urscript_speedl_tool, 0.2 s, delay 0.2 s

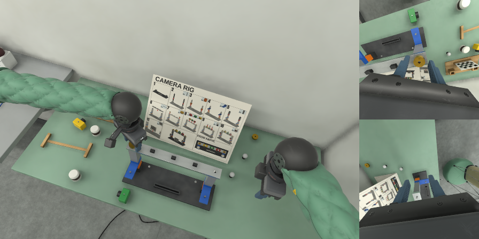R 290 662 213, 0 100 0, -29 0 -96, 48. L -108 733 378, 0 100 0, -71 0 71, 48. Base. Camera 978, 6 83 55, 100 -8 0

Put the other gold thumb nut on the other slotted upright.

speedl(in_tool([0.000, 0.002, -0.001, 0.00, 0.00, 0.00]), a=5) # right
rq_move(143) # right
speedl(in_tool([0.080, -0.041, -0.141, 0.00, 0.00, 0.00]), a=5) # left
rq_move(144) # left
set_base([0.000, 0.000, 0.00])
